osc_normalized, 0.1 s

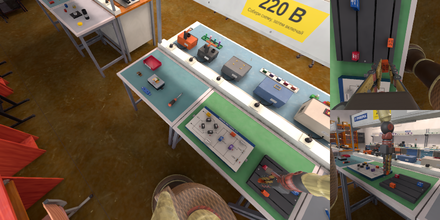R 493 -99 115, -1 0 -100, -95 -30 1, 19. Base. Camera 14 241 1054, 26 38 -89, 82 -57 0

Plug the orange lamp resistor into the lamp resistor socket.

[0.031, 0.061, -0.001, 0.008, -0.006, 0.128, 1.00, 0.000, 0.000, 0.000]
